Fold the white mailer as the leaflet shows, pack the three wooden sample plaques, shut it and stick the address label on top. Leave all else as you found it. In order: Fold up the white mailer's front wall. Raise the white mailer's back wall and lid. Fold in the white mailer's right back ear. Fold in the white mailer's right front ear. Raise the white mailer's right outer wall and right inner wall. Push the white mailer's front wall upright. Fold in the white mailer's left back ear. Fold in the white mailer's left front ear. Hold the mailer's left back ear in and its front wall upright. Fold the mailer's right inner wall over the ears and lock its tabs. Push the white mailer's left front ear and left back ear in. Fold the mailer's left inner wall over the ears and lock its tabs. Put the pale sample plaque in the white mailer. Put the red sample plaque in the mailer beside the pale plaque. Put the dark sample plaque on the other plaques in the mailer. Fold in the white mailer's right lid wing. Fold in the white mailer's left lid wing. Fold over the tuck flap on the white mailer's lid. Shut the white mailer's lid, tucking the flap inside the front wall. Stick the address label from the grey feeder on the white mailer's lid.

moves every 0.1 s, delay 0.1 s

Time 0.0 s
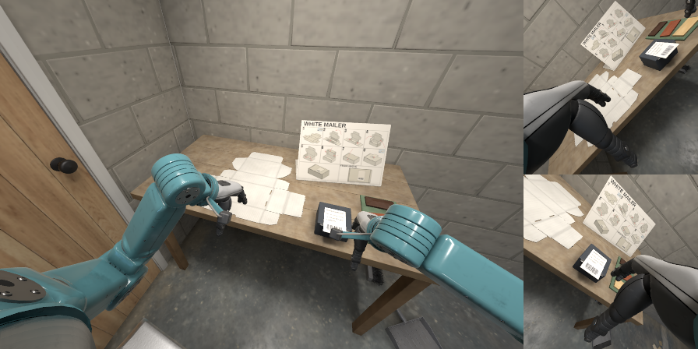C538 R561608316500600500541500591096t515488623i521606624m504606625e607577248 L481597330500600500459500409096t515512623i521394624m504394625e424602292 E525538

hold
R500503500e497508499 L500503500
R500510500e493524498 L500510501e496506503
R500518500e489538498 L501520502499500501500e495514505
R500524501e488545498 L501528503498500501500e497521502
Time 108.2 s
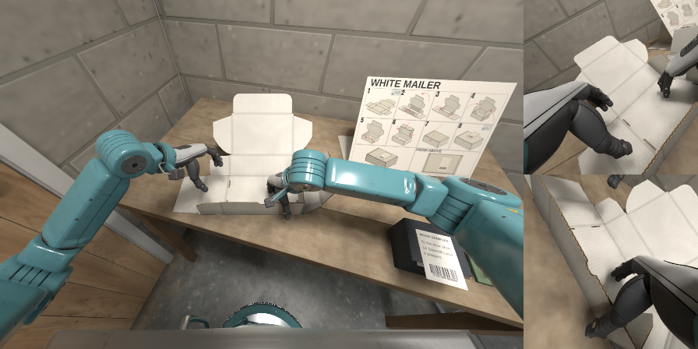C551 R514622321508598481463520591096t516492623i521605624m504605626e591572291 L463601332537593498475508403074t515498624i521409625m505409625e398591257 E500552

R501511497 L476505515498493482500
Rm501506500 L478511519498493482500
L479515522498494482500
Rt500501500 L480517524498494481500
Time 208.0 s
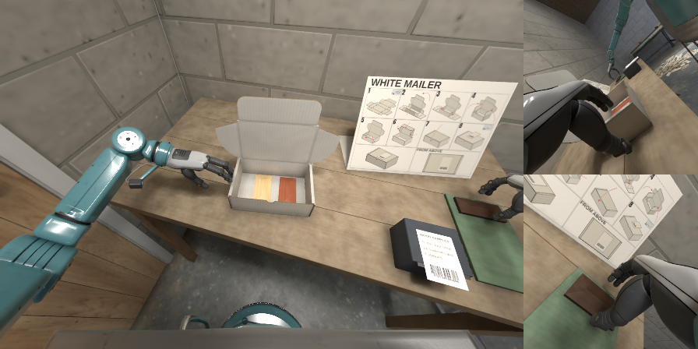C551 R665617318501600503528497596069t515505625i521589626m504589625e638538231 L468606329547588499412547502072t515497625i521410626m504410626e402587267 E500552

R499520500
R500510499
Rt500502500i500499500m500498500
Rt500507500i500494500m500493500
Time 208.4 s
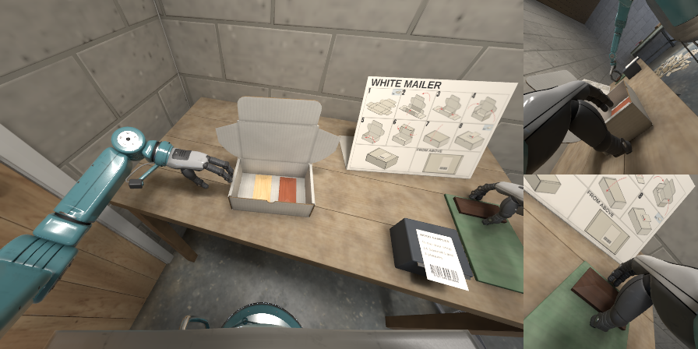C551 R665623318501600503527497596069t515505624i521589626m504589625e638540235 L469606329547588499412547502072t515497625i521410626m504410626e402587268 E500552

Rt500512500i500489500m500488500
Rt500512500i500489500m500488500
Rt500512500i500496500m500495500
Rt500501500i500499500
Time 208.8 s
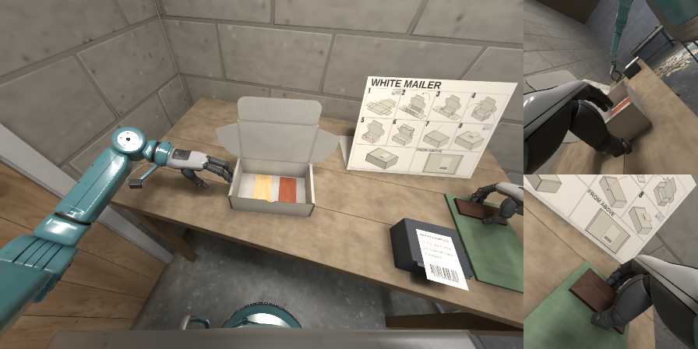C551 R665623318501600502527498596055t515508624i521578626m504577626e638540235 L469606329547588499412547502072t515497625i521410626m504410626e402587268 E500552

Rt501507500i500496499m500498499
Rt501514499i499491498m500495498
Rt501521498i499488498m500494498
Ri499491499
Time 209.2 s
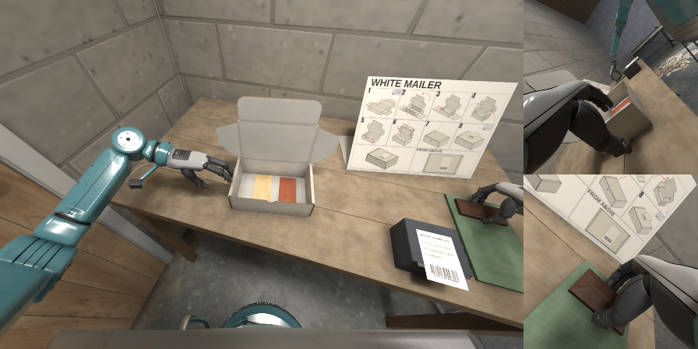C551 R665623318501600502527498596052t515508624i521575625m504575625e638540235 L469606329547588499412547502072t515497625i521410626m504410626e402587268 E500552

Rt501521498i500489499m500494500
R501498501m500494499
R500490501t502521498m500493499
R500483501i500488498
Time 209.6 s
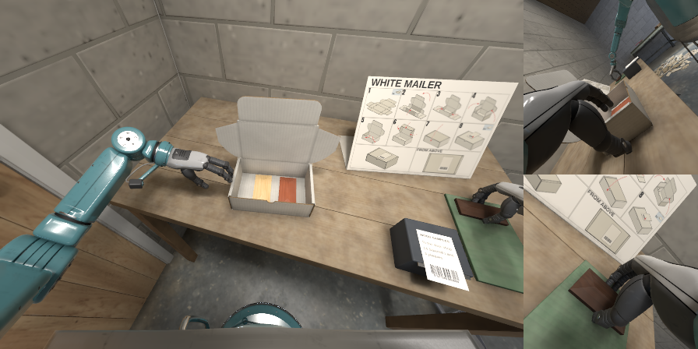C551 R665621318501600502527497596051t515510624i521576625m504575625e637539234 L468606328547588499412547502072t515497625i521410626m504410626e401587267 E500552

R500481500
R500487500
R500494500
hold
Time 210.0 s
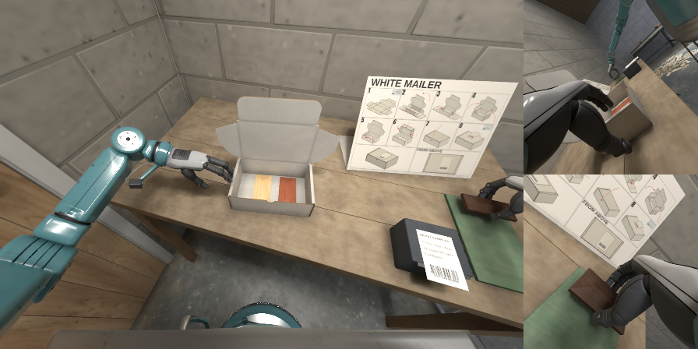C551 R665616318502600503527497596051t515510624i522576625m504575625e638538232 L468606328547588499412547502072t515497625i521410626m504410626e401587267 E500552

hold
hold
R500480501
R499460501e501497485
R494453500e500498483
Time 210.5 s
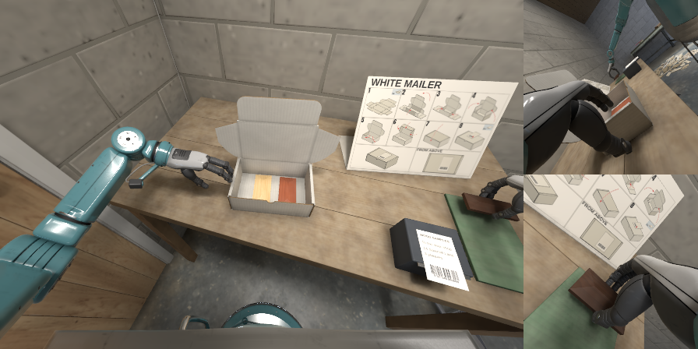C551 R665613318501600503527497596051t515510624i522576625m504575625e638538230 L468606328547588499412547502072t515497625i521410626m504410626e401587267 E500552

R488459501500499501500e500499486
R476470503e500499491
R464482505500499500500
R453492506500498500500
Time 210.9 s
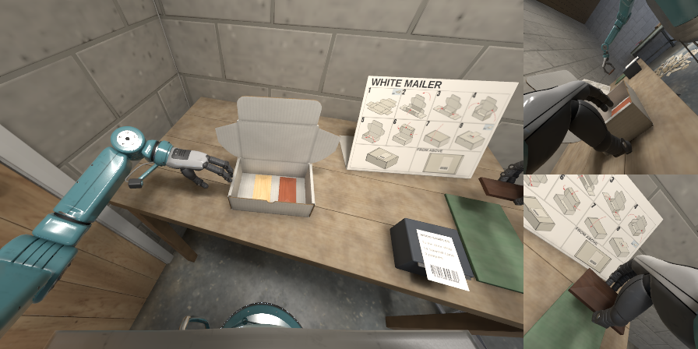C551 R657595319501600503526497596051t515510624i522575625m504575625e637537223 L468606329547588499412547502072t515497625i521410626m504410626e401587267 E500552

R447498507
R444501506500498500500
R443501507500498500500
R443501507500498501500
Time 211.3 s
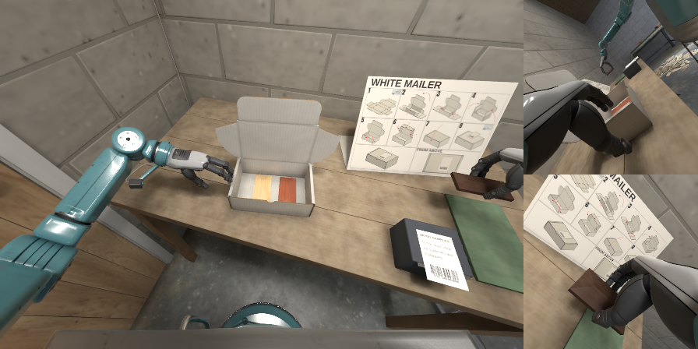C551 R635594321502600503524496597051t515510624i522575625m504575625e638536225 L468606328547588499412547502072t515497625i521410626m504410626e401587267 E500552

R444501507500498501500
R444501506499498501500
R443500507499498501500
R443500507500498500500
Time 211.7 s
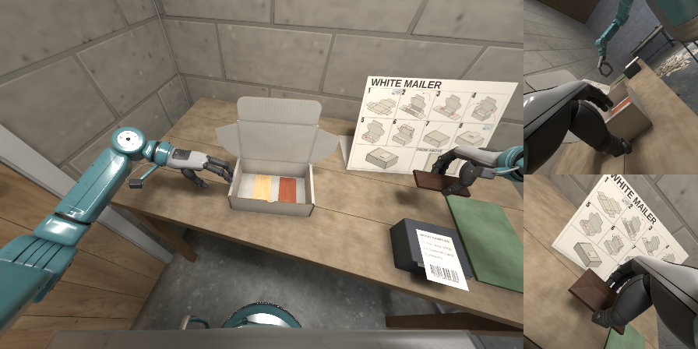C551 R614594323501600503522497598051t515510624i522575625m504575625e638537231 L468606328547588499412547502072t515497625i521410626m504410626e401587267 E500552

R444501506500498500500
R444501506500498500500e493502542
R444500507500498501500t500521497e489500546
R444500507500497500500
